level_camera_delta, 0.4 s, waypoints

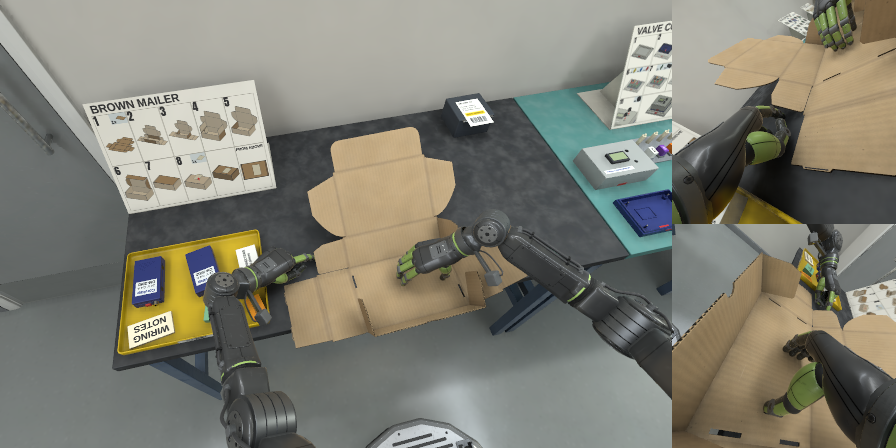R 208 832 377, -2 100 0, -100 -2 -10, 85, tips 15 -3 124, 21 96 125, 4 97 125, -12 97 122, -28 97 106. L -118 861 406, 27 93 26, -65 37 -67, 0, tips 33 -78 95, 29 -110 121, 5 -40 64, -10 -37 59, -22 -38 55. Base. Camera 848, -1 84 54, 100 1 0

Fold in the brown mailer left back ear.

R502510499499501496503t500500501i500500500m498507501r500500500l500501500 L530473480501513501500t500500499i500500501m500500500r500500500l501501500 B500500500
